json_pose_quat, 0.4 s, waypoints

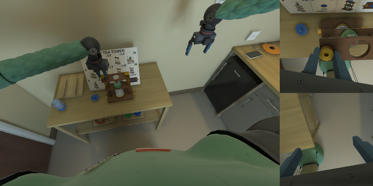R 662 -476 338, 0 0 -100, 0 -100 0, 110. L 656 117 254, 0 0 -100, -27 -96 0, 29. Base. Camera 133 -17 806, 54 -11 -84, -19 -98 0
{"right": {"position": [0.662, -0.476, 0.338], "rotation": [0.002, -1.000, 0.000, 0.001], "gripper": 0.110}, "left": {"position": [0.656, 0.117, 0.254], "rotation": [0.002, 0.991, -0.134, 0.003], "gripper": 0.029}, "base": [0.000, 0.000, 0.000]}

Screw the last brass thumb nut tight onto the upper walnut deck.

{"left": {"position": [0.656, 0.116, 0.251], "rotation": [0.001, 0.991, -0.134, 0.003], "gripper": 0.000}}
